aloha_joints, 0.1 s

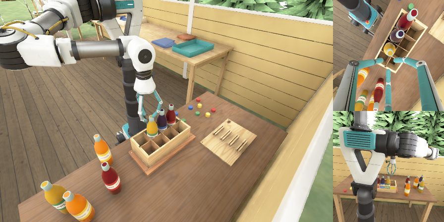R joints 80 45 -93 126 78 -86 73, 466 -122 239, 0 0 -100, 99 13 0, 36, tips 0 -25 200, 21 12 199, -21 12 200. Torso joints 487. Base. Camera 937 -350 721, -62 44 -66, 57 82 2
[1.390, 0.792, -1.617, 2.194, 1.357, -1.504, 1.278, 0.21, 0.000, -0.025, 0.200, 0.021, 0.012, 0.199, -0.021, 0.012, 0.200, 0.487, 0.000, 0.000, 0.000]

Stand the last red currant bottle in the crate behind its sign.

[1.406, 0.899, -1.619, 2.129, 1.382, -1.475, 1.109, 0.21, 0.000, -0.025, 0.200, 0.021, 0.012, 0.199, -0.022, 0.012, 0.200, 0.487, 0.000, 0.000, 0.000]
